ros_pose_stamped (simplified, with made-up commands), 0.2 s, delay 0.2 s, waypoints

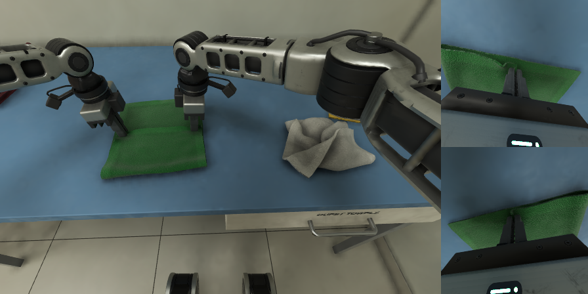R 507 74 821, -1 9 -100, -99 -11 0, 4. L 486 271 820, 1 -9 -100, 99 10 0, 3. Base. Head 0 52. Camera 115 0 1224, 62 0 -79, 0 -100 0
right_pose: {position: {x: 0.5071, y: 0.0741, z: 0.8212}, orientation: {x: -0.743, y: 0.668, z: 0.034, w: 0.031}}
right_gripper: {position: 0.0040}
left_pose: {position: {x: 0.4861, y: 0.2705, z: 0.8202}, orientation: {x: 0.668, y: 0.743, z: -0.030, w: 0.032}}
left_gripper: {position: 0.0031}
base: {forward: 0.0000, left: 0.0000, turn_left: 0.000}
head: {pan: 0.001, tilt: 0.906}

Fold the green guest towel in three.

right_pose: {position: {x: 0.5076, y: 0.0744, z: 0.8205}, orientation: {x: -0.745, y: 0.666, z: 0.034, w: 0.030}}
right_gripper: {position: 0.0052}
left_pose: {position: {x: 0.4862, y: 0.2705, z: 0.8202}, orientation: {x: 0.668, y: 0.743, z: -0.031, w: 0.031}}
left_gripper: {position: 0.0000}
head: {pan: 0.001, tilt: 0.903}
